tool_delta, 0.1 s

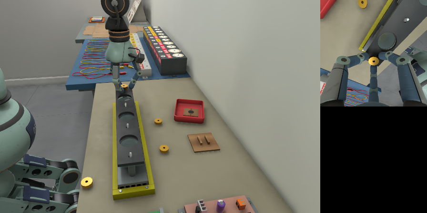R -115 313 637, 0 100 0, -96 0 -27, 29, tips 0 -22 146, 20 11 146, -19 11 146. Base. Camera 414, 1 52 85, 100 -1 0

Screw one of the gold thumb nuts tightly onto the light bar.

R500500500500500499505t500497500i502501500m498501500 B500500500
